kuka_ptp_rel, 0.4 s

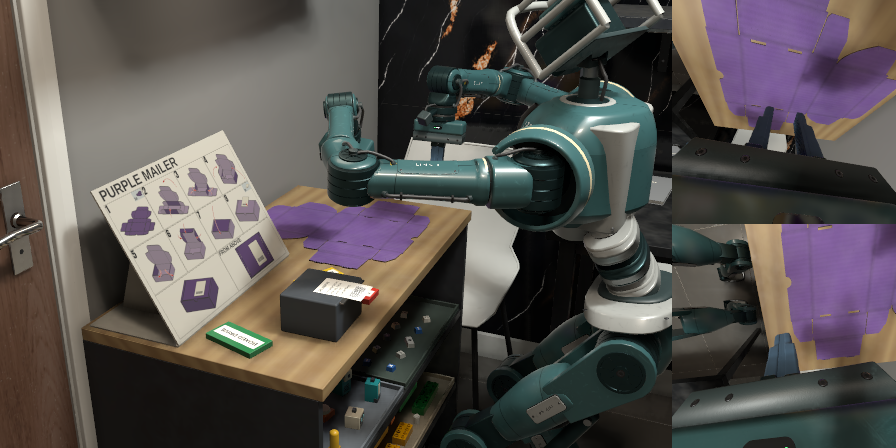R joints 93 39 -78 118 -80 94 -21, 371 -96 917, 0 12 -99, 98 19 2, 0. L joints 91 32 -81 92 -83 77 -25, 509 50 911, 10 -39 -92, 99 10 7, 30. Torso joints 271. Base. Camera -314 1514 1489, 47 -80 -37, -86 -51 -1

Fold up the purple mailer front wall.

R: PTP_REL {A1 -1.10, A2 -1.58, A3 -1.35, A4 -0.07, A5 -1.81, A6 -0.72, A7 1.64}
L: PTP_REL {A1 -1.89, A2 -0.94, A3 -0.16, A4 -1.37, A5 -0.50, A6 -2.01, A7 -0.81}
SET_base({forward -0.1, left 0.3, turn_left 0.00})
